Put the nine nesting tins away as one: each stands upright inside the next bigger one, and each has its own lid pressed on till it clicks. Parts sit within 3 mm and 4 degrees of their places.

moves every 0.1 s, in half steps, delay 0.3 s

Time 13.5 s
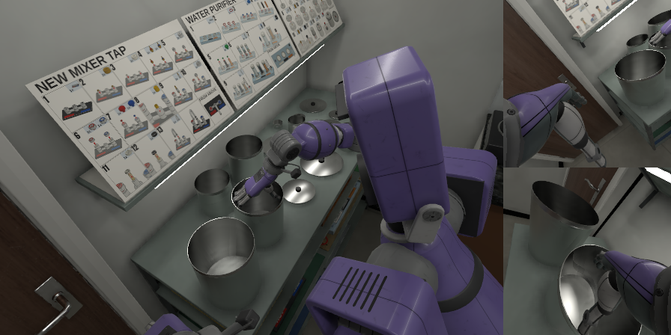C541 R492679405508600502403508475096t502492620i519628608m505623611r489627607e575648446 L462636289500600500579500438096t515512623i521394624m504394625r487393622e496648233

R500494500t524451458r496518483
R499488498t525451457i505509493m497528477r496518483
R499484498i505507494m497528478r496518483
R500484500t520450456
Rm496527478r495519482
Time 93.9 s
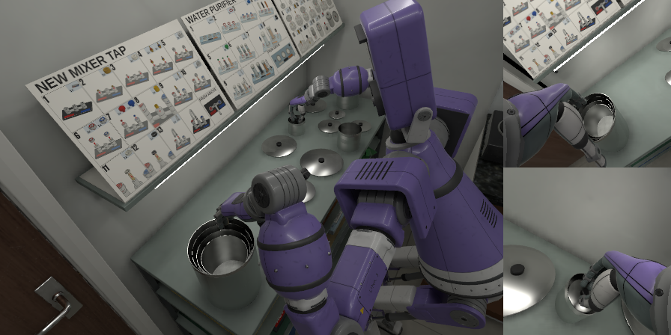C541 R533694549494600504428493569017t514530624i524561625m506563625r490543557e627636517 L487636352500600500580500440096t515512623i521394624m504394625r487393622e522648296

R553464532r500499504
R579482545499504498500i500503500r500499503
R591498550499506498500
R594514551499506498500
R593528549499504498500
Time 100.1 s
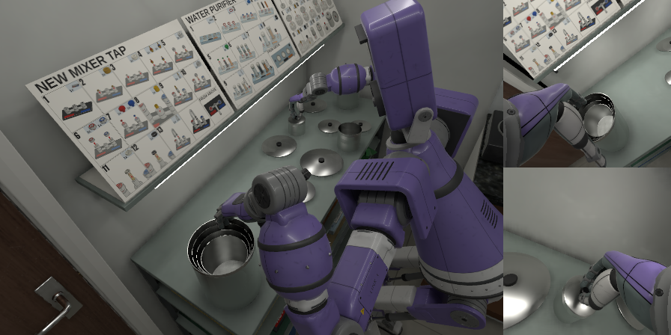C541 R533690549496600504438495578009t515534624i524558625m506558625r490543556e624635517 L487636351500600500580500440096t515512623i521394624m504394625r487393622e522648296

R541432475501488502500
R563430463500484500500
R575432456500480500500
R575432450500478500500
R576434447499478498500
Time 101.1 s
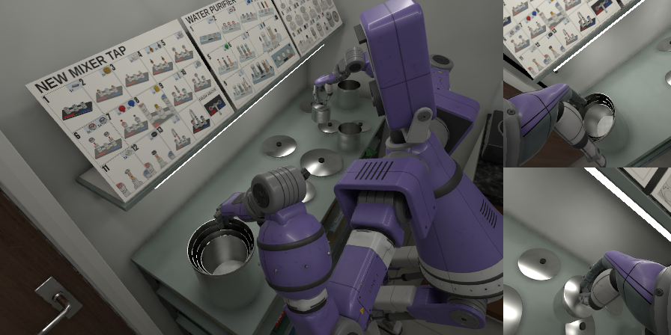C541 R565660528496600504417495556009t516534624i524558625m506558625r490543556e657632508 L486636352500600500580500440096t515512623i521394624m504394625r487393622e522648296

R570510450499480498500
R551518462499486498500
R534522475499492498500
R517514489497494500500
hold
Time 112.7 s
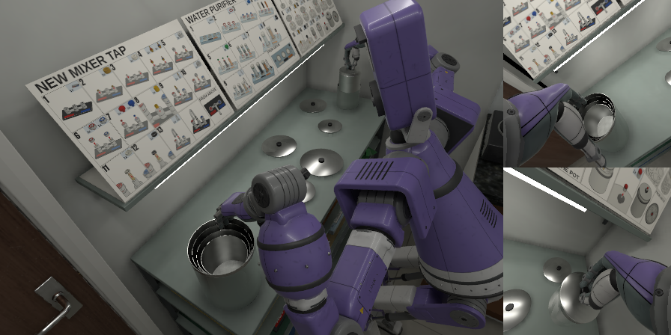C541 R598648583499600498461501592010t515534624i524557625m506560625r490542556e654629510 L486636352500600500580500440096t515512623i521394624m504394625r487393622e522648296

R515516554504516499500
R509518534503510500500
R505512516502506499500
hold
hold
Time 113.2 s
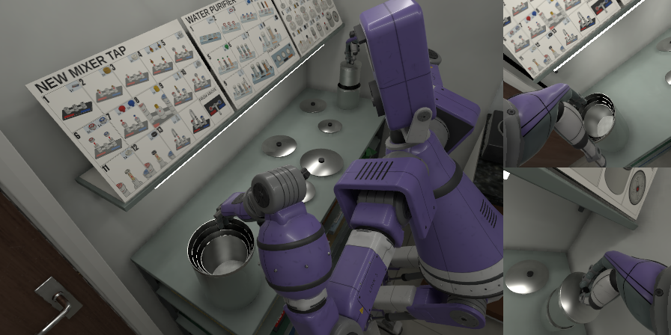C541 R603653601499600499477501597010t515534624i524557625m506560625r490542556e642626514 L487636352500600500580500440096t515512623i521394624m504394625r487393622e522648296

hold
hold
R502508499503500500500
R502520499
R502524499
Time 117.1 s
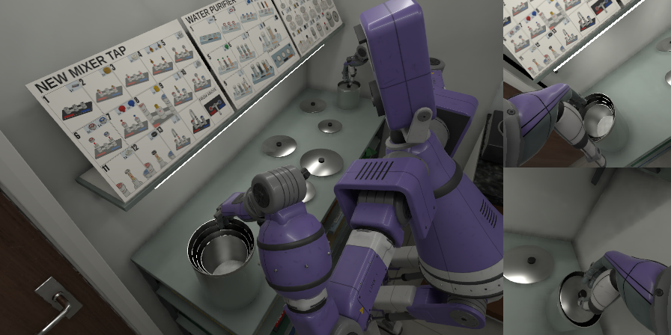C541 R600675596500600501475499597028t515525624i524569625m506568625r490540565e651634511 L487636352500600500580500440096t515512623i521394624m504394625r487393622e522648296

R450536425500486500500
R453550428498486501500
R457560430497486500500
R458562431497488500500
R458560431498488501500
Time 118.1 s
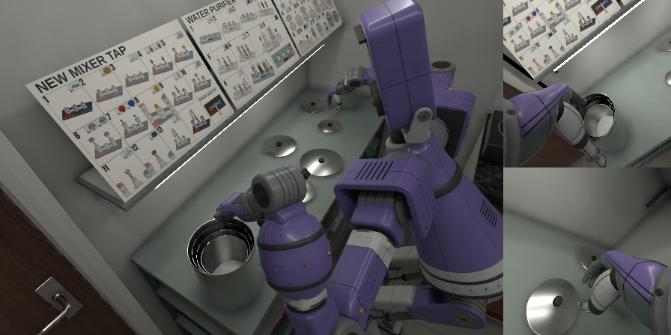C541 R574695556500600500452500588030t515525624i524569625m506569625r490540566e657637508 L487636352500600500580500440096t515512623i521394624m504394625r487393622e522648296

hold
hold
R500512500
R500524500t500502500i500498500m500497500
R500528500t500504500i500496500m500495500
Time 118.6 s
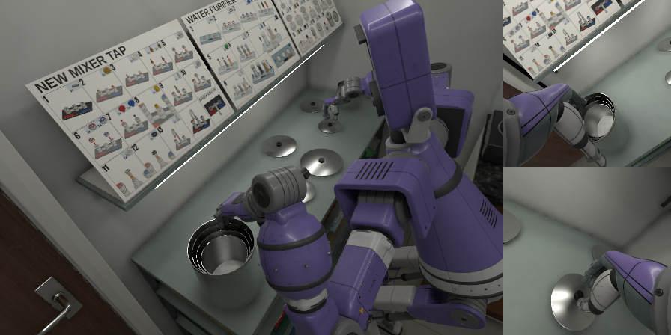C541 R573700553500600500451500587030t515525624i524569625m506569625r490540566e656638509 L487636352500600500580500440096t515512623i521394624m504394625r487393622e522648296

R500526500t500504500i500496500m500495500
R500516500t500504500i500495500m500495500
Rt500503500i500495500m500495500
Rt500504500i500495500m500495500
Rt500504500i500495500m500497500
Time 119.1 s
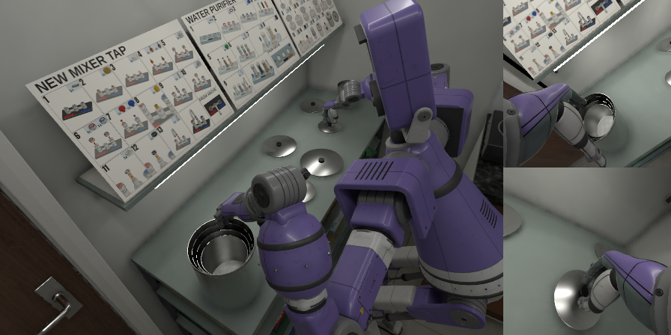C541 R572706553500600500451500587021t515528624i524565625m506563625r490540566e655639509 L487636352500600500580500440096t515512623i521394624m504394625r487393622e522648296

Rt500504500i500495500m500500499
Rt500501500i500499500m500498499
Rt501505499i499498499m500496499
Rt501509497i499496498m500494498r500500497
R501498502t501512496i499494498m499493497
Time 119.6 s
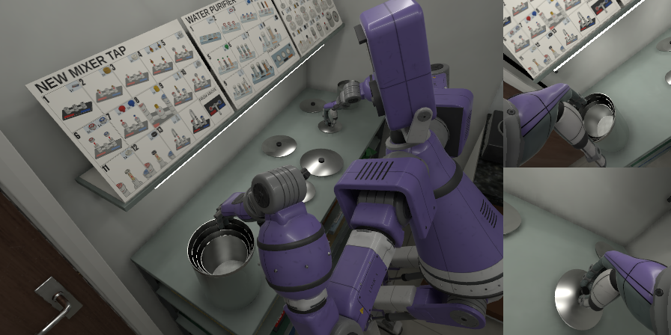C541 R572706553500600500451500587014t515531625i524559626m506560626r490540566e655639509 L487636352500600500580500440096t515512623i521394624m504394625r487393622e522648296

R502478503t502516494i499492497m499491496r500500497
R506454508500502500500t502517494r500500497
R517434525500506500500t502517494i498492497m500490496
R531422542500510500500i498492497r500500497
R539416553500512500500r500501497
R541416554500512500500t501518494
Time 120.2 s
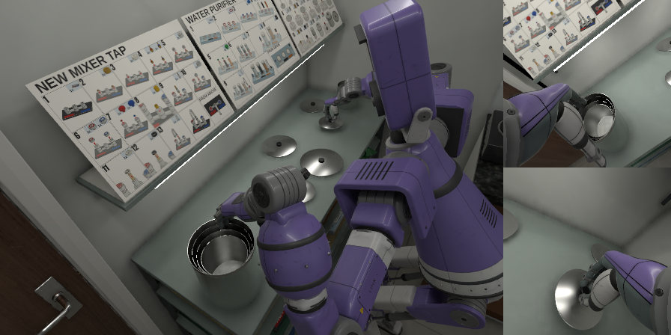C541 R574697555500600500453500588011t515533624i524558625m506559625r490540561e657638508 L486636351500600500580500440096t515512623i521394624m504394625r487393622e522648296

R543416558500512500500
R546422561499514498500i498491497r500501498
R552440571499514498500
R556460583500512500500
R560482588502512499500t501519494r499501499
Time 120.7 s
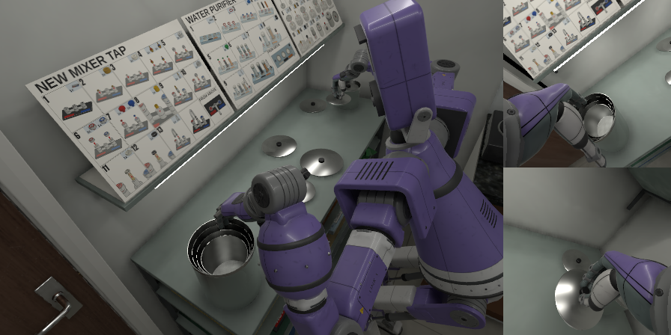C541 R586674570500600500463500593011t515532624i524558625m506559625r490541557e659635508 L487636351500600500580500440096t515512623i521394624m504394625r487393622e522648296

R564492590503514500500
R564498587503514500500
R563500580502514499500e466492515
R550504563502510499500e470490514
R532510541502506499500
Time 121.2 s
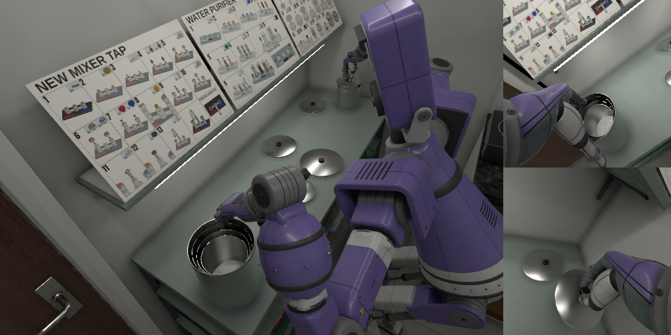C541 R603669594499600499475501597011t515533624i523558625m506559625r489543556e652634511 L487636352500600500580500440096t515512623i521394624m504394625r487393622e522648296

R516508520503504498500
R505502506
hold
hold
R479512493
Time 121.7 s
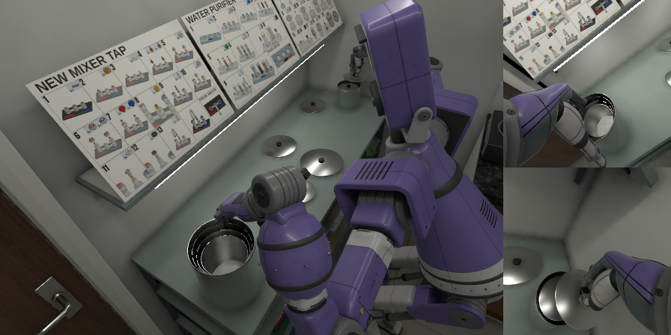C541 R611670603500600500481500598011t515533624i523558625m506559625r489543556e646633513 L486636352500600500580500440096t515512623i521394624m504394625r487393622e522648296

R463522489
R464532487
R475536491
R489532496
R496526498
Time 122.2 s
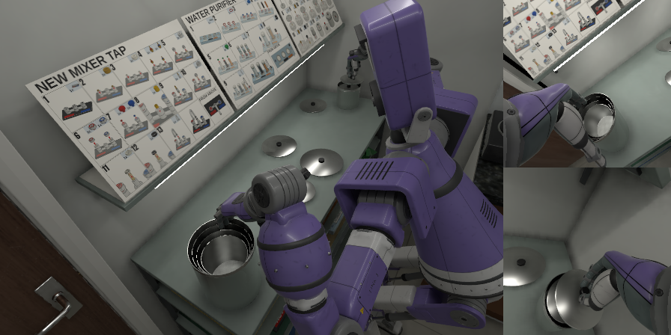C541 R604675601501600500481500598011t515533624i523558625m506559625r489543556e646634513 L486636352500600500580500440096t515512623i521394624m504394625r487393622e522648296

R500522500
R500522500
R501522502
R501522502
hold
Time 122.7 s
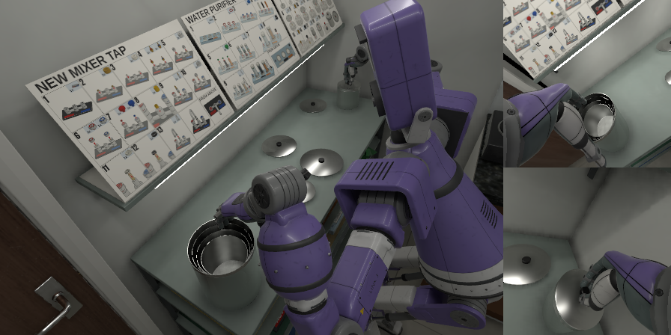C541 R603679601500600501481499598011t514533624i523558625m506559625r489543556e647636513 L487636351500600500580500440096t515512623i521394624m504394625r487393622e522648296

hold
R501502502
R499482498
R487462480500494500500
R472450456501488502500
R459458433501484502500
R450468417500480500500
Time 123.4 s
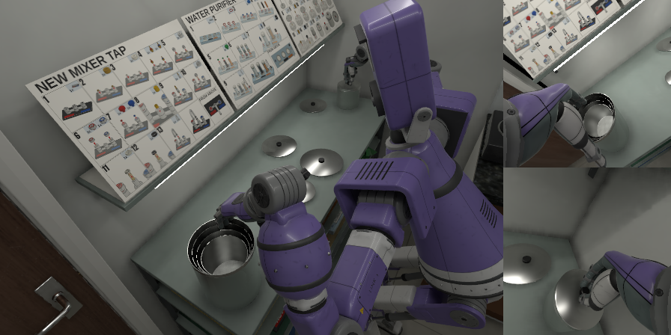C541 R602676599500600500479500598012t515533624i523558625m506560626r489543556e648635512 L486636352500600500580500440096t515512623i521394624m504394625r487393622e522648296

R447474414498478501500
R446474410498478501500
R448474409497478500500
R448474409497478500500
R448474411498478501500
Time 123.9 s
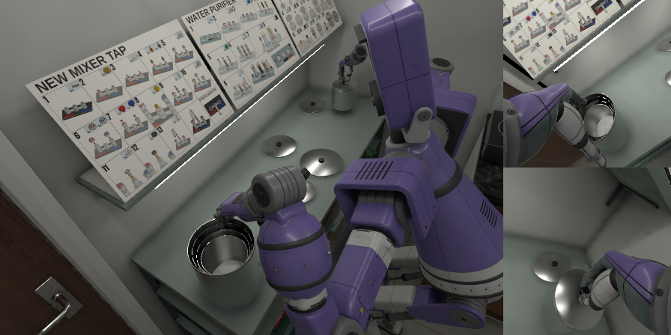C541 R589668578500600501462499592012t515533624i523558625m506560626r489543556e657634508 L486636352500600500580500440096t515512623i521394624m504394625r487393622e522648296

R448474411498478501500
R445474408498478501500
R445474408500478500500
R446476410499478498500
R446474410497478500500e474488513 Le500498500
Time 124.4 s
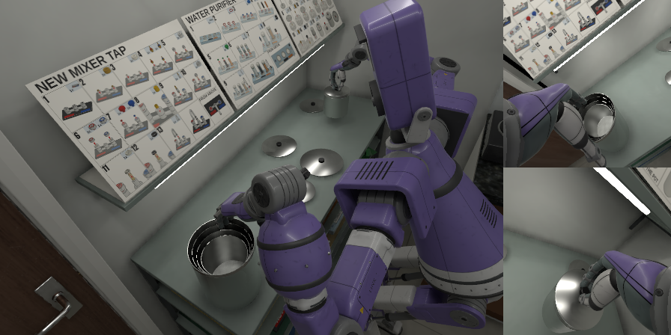C541 R575662553500600500443499582012t514533624i523558625m506560626r489543556e658634508 L487636352500600500580500440096t515512623i521394624m504394625r487393622e522648296

R448474411498480501500e470486514
R446474410500480500500e460486514
R446478410499478498500e457486516
R448476411498478501500
R446474410498478501500
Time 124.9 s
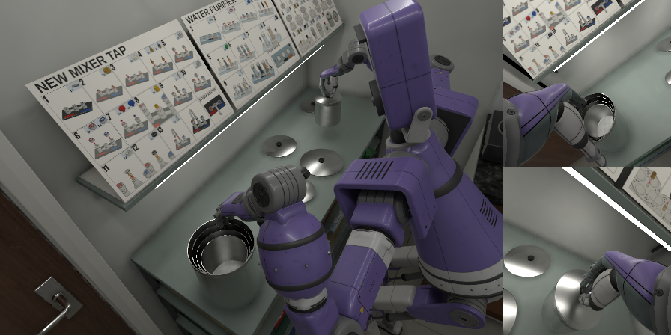C541 R560656528500600501428500570012t514533624i523558625m506560626r489543556e650631511 L487636352500600500580500440096t515512623i521394624m504394625r487393622e522648296

R448474411500478500500
R446474410500478500500
R448476409499480498500
R451478416497480500500e428474503
R455478424498482501500e436474500
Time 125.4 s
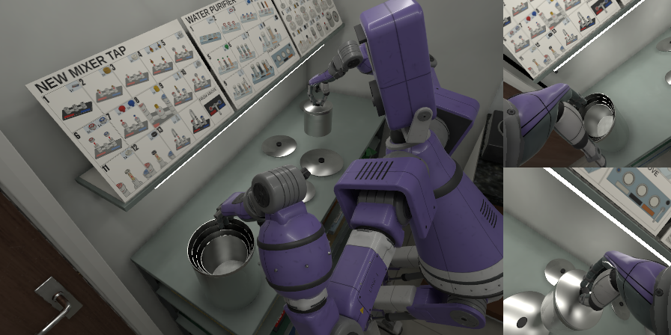C541 R546650503500600501415500553012t514533624i523558625m506560626r489543556e634627515 L486636352500600500580500440096t515512623i521394624m504394625r487393622e522648296

R467482442500486500500e448482498
R476488457500490500500e462486497
R487494480
R496496495
Rt503519494m499489495
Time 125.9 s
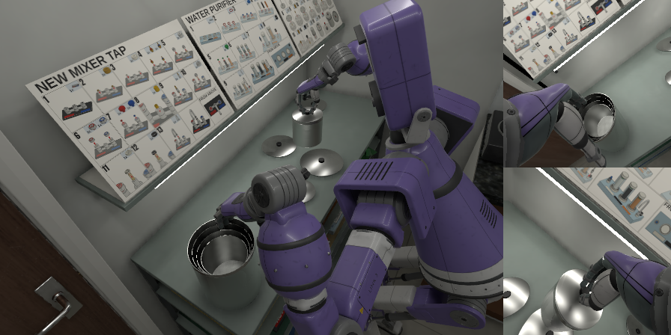C541 R536646486501600500409500541012t514533624i523558625m506560626r489543556e618621515 L486636352500600500580500440096t515512623i521394624m504394625r487393622e522648296

hold
hold
B500501501
B498506507
B494513516
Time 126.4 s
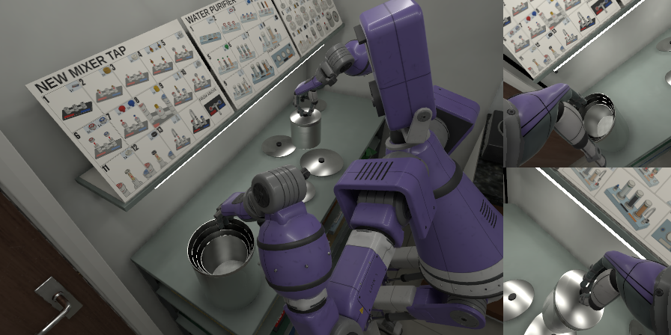C541 R535646484500600500408500540011t515533624i523559625m506559626r489543556e617621515 L486636352500600500580500440096t515512623i521394624m504394625r487393622e522648296

Rt501519493 B490520525
B488526533
B486529537
B485531540
B486530538
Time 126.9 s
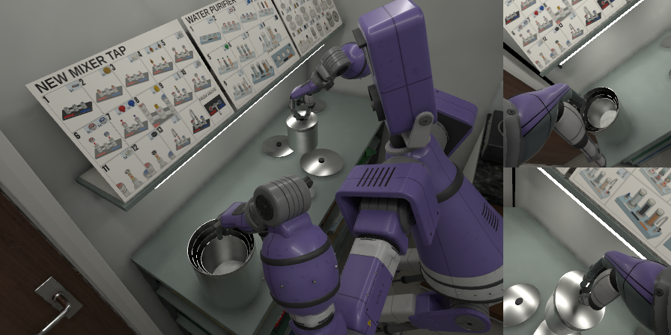C541 R528646473500600500406500535011t515533624i523559625m506559626r489543556e606621507 L487636338500600500584500445096t515512623i521394624m504394625r487393622e527648282

B488527534
B490522528
B493514518
B497507509
hold
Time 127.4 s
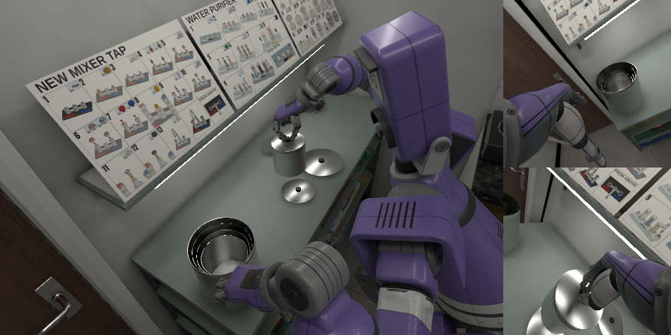C541 R514646443500600500402500521011t515533624i523559625m506559626r489543556e587621489 L493636303500600500590500457096t515512623i521394624m504394625r487393622e539648255

hold
hold
hold
hold
Rt500518494
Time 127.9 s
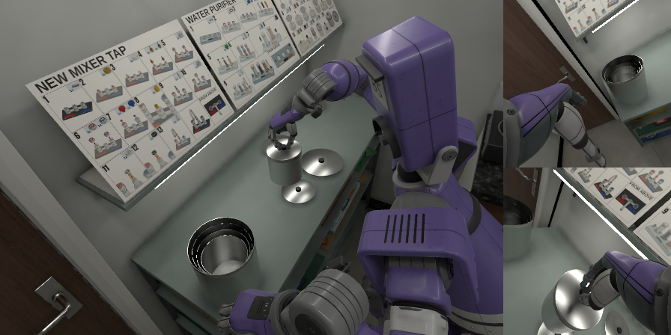C541 R512646439500600500402500519011t515533624i523559625m506559626r489543556e585621487 L494636298500600500591500460096t515512623i521394624m504394625r487393622e541648252

hold
hold
hold
R494484489500498500500
R487470477500496500500
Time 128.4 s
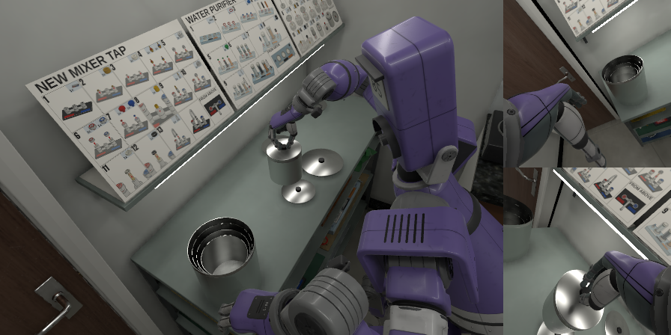C541 R512646438500600500402500519011t514533624i523558625m506559626r489543556e585621487 L494636298500600500591500460096t515512623i521394624m504394625r487393622e541648252

R474464457500494500500
R464464439500490500500
R456462425500488500500
R451460419500486500500
R448458416501486502500
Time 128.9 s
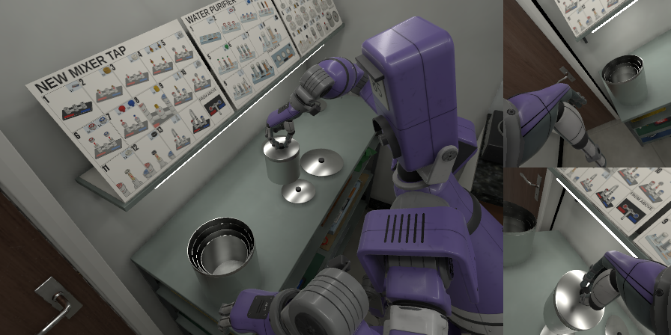C541 R507639429501600500401501514011t514533624i523558625m506559626r489543556e576616482 L494636298500600500591500460096t515512623i521394624m504394625r487393622e541648252

R450454417500486503500e437460437
R451454416498486501500
R451456416498486501500
R449464413501486502500
R448472411501488502500
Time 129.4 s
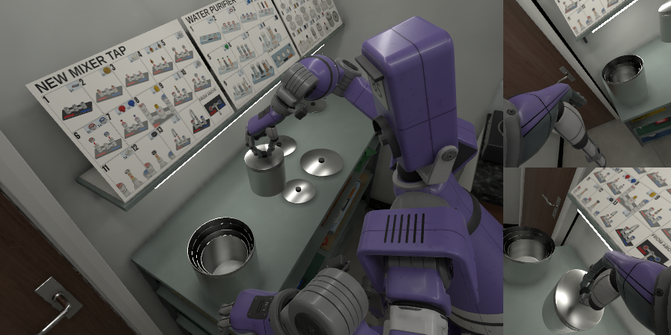C541 R493628407501600500400501501011t514533624i523558625m506559626r489543556e557607465 L494636298500600500591500460096t515512623i521394624m504394625r487393622e541648252

R448482411498488501500
R445488408498486501500
R445496411500486503500
R448504411500488503500e472494413
R453510422500488503500e486484422
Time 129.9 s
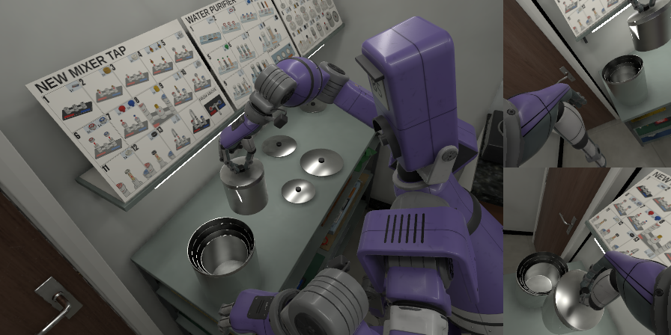C541 R480622384501600500401501489011t514533624i523558625m506559626r489543556e543602442 L494636298500600500591500460096t515512623i521394624m504394625r487393622e541648252

R459514433498488501500e494480428
R470516452498492501500e497488448
R480516472500496503500e499496473
R490510487e501496489
Re502498499
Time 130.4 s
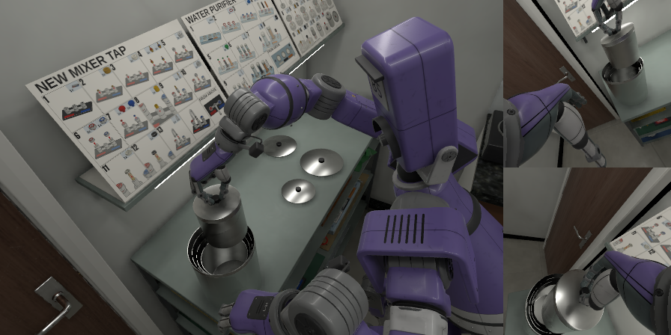C541 R466625362501600500403501477011t514533624i523558625m506559626r489543556e538599421 L494636298500600500591500460096t515512623i521394624m504394625r487393622e541648252

hold
R501498502
hold
hold
hold
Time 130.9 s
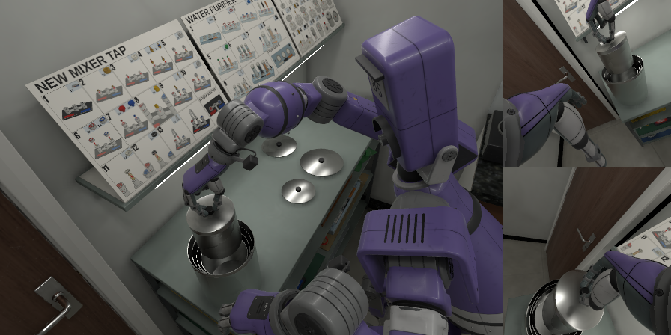C541 R465627360500600500403500476011t514533624i523558625m506559626r489543556e538599420 L494636298500600500591500460096t515512623i521394624m504394625r487393622e541648252

hold
hold
hold
hold
R502514499
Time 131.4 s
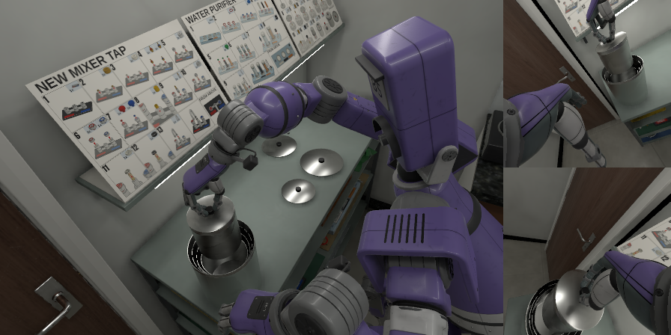C541 R465627360500600500403500476011t514533624i523558625m506559626r489543556e538599420 L494636298500600500591500460096t515512623i521394624m504394625r487393622e541648252

R503532500498500501500
R501548502
R501556502498500501500
R502550499
R500540500
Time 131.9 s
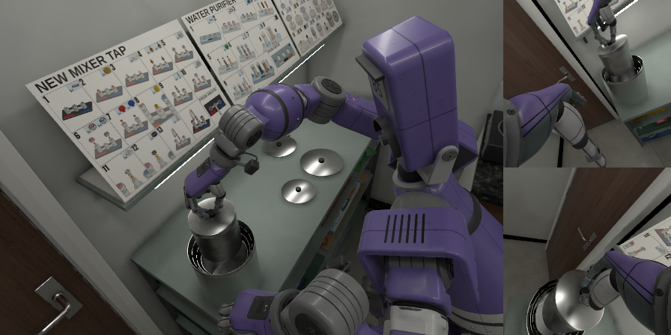C541 R465632360499600500403499476011t514533624i523558625m506559626r489543556e537601423 L494636298500600500591500460096t515512623i521394624m504394625r487393622e541648252

R502528499
R503520500
R501510502
hold
hold
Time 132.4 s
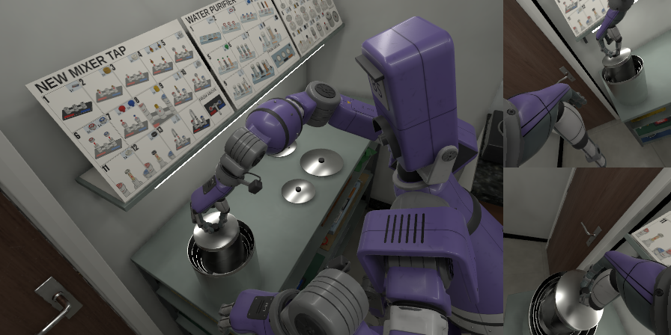C541 R465644360499600499403499476011t514533624i523558625m506559626r489543556e536606426 L494636298500600500591500460096t515512623i521394624m504394625r487393622e541648252

hold
R500516500
R500536500e499506506
R500558500e495520509
R501572502e490540516
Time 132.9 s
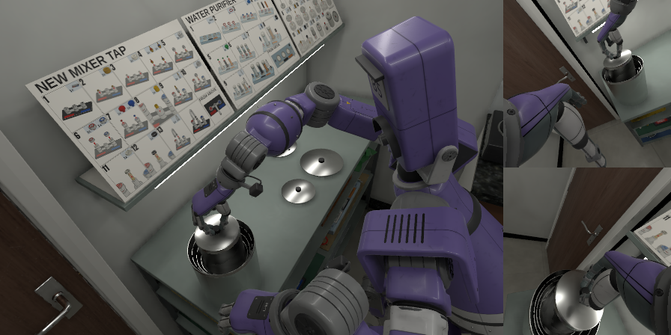C541 R465645360499600499403499476011t514533624i523558625m506559626r489543556e535606427 L494636298500600500591500460096t515512623i521394624m504394625r487393622e541648252

R501582502e485558517
R502580499e486560511
R502566499e488556507
R502546499e491544505
R502530499e497522502
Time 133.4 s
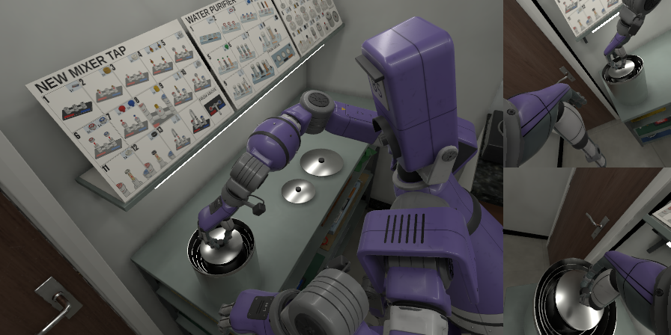C541 R465667361499600499403499476011t514533624i523558625m506559626r489543556e532618430 L494636298500600500591500460096t515512623i521394624m504394625r487393622e541648252

R502522499
R500508500
hold
hold
R500496500
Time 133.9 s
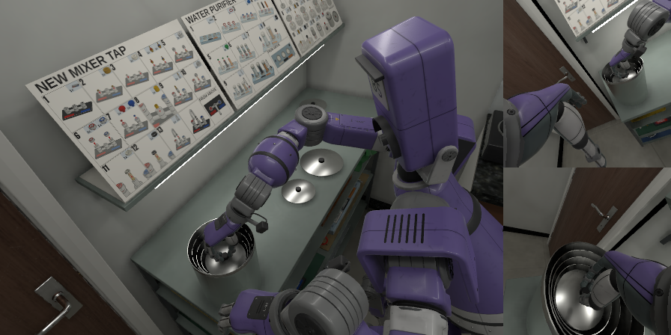C541 R465675360499600499403499476011t514533624i523558625m506559626r489543556e531625430 L494636298500600500591500460096t515512623i521394624m504394625r487393622e541648252

R501492502
hold
hold
R500502500t502519493m500489494
R500510500
R500508500
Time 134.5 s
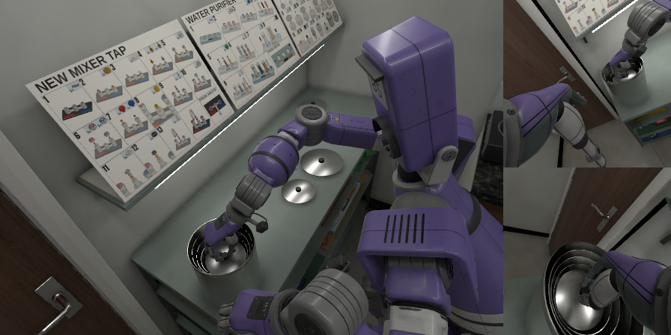C541 R466675361499600499403499476011t514533624i523558625m506559626r489543556e531624431 L494636298500600500591500460096t515512623i521394624m504394625r487393622e541648252

R500506500500500500500
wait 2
Rt501514495i499494498m500492496
R500504500t500505499i500498499m500497499
R500502500t500499500i500501500m500501500
Rt500499500m500501500
Rt500498500i500502500m500502500
Rt500498500i500503500m500502500
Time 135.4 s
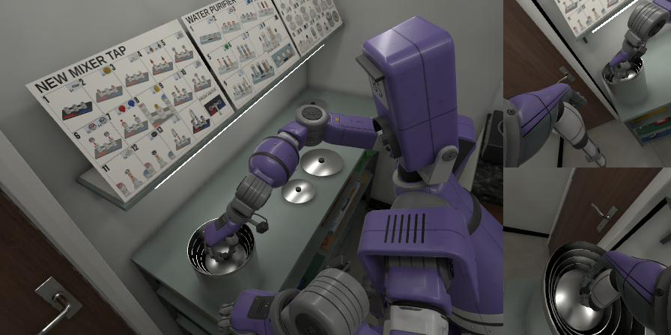C541 R465675361499600499403498476015t514531624i524559625m506561625r489543556e531625431 L494636298500600500591500460096t515512623i521394624m504394625r487393622e541648252

Rt500495500i500506500m500505500r500499502
Rt501495500r500499505
Rt501495500r501499505
R501488502t501495501r501499506
R501466502t501496501i500501500r500499505
R500436500t500500501r500499504
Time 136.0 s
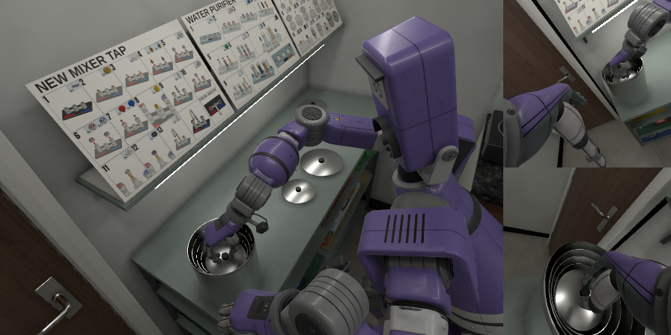C541 R465675361499600499403499476023t514528624i524565625m506566625r490542560e531625431 L494636298500600500591500460096t515512623i521394624m504394625r487393622e541648252

R499412498t500503500
R510416515r500500501
R528436542i500501500m500501500
R543456568t500498500i500503500m500503500
R553474583500498500500m500503500
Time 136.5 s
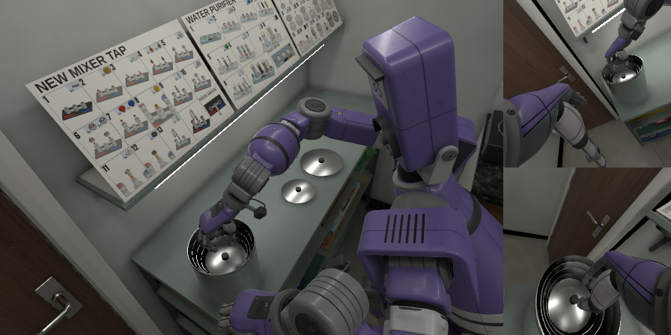C541 R467657363499600499403498476025t515526625i524566625m506566625r490540566e533616431 L494636298500600500591500460096t515512623i521394624m504394625r487393622e541648252

R558492589
R559504591
R558520586500498497500
R556536583
R553550580
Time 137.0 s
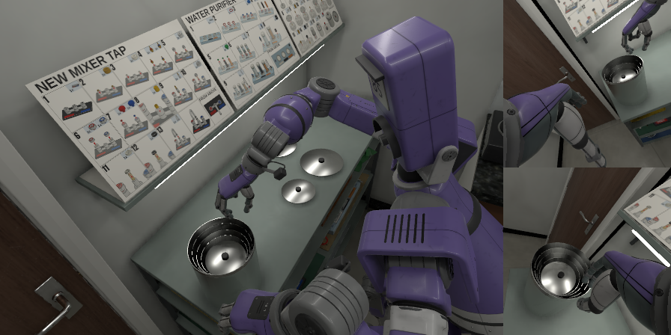C541 R482653386498600499403497475030t515524625i524569625m506569625r490540566e544614455 L494636298500600500591500460096t515512623i521394624m504394625r487393622e541648252

R552558579e565530569
R552560579500498497500
R551558577
R551558577
R553558576502498499500
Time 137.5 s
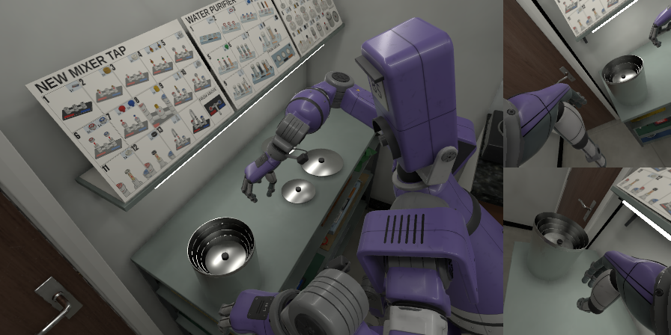C541 R495665406499600499403498474030t515524625i524569625m506569625r490540566e562622475 L494636298500600500591500460096t515512623i521394624m504394625r487393622e541648252

R552558579
R551558577e593530533
R551558574e594524525
R553558576
R550556575500498497500
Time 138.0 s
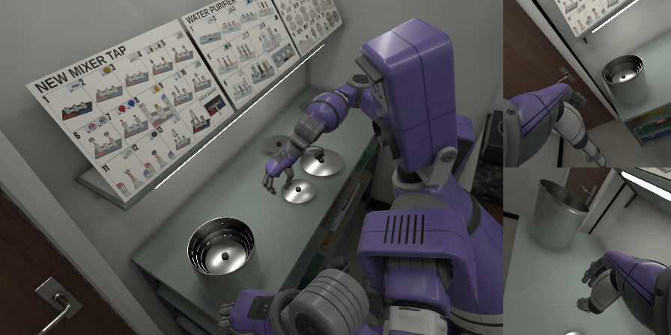C541 R511683429499600500404499473030t515524625i524569625m506569625r490540566e586633488 L494636298500600500591500460096t515512623i521394624m504394625r487393622e541648252

R548552574
R539548559
R524542537
R512528518
R505512506
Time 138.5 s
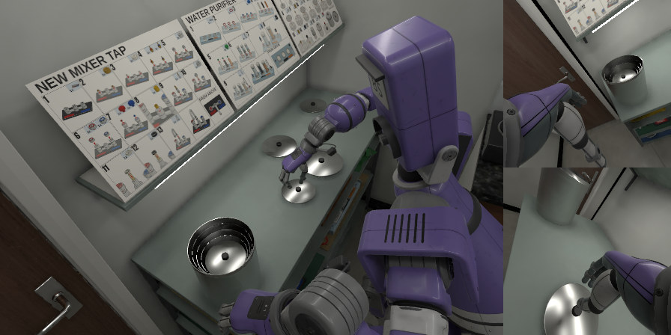C541 R523697447500600500404500472030t515524625i524569625m506569625r490540566e610638491 L494636298500600500591500460096t515512623i521394624m504394625r487393622e541648252

hold
R500500500
hold
R497508500
R496520498t500502500m500499500
R499528498t500507500i500496500m500495500
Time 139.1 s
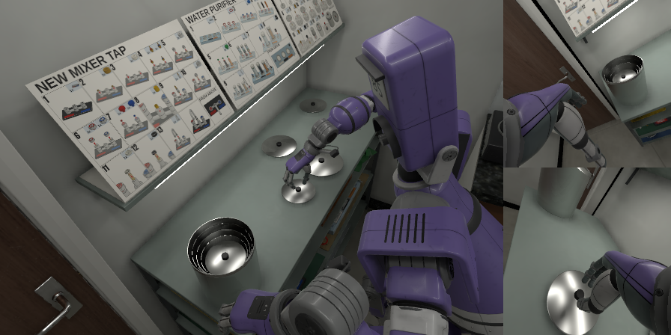C541 R524700449500600500404500472030t515524625i524569625m506569625r490540566e612639491 L494636298500600500591500460096t515512623i521394624m504394625r487393622e541648252

R500528500m500495500
R500518500t500506500i500495500m500495500
R500508500t500501500i500495500m500495500
Ri500495500m500495500
Ri500495500m500494500
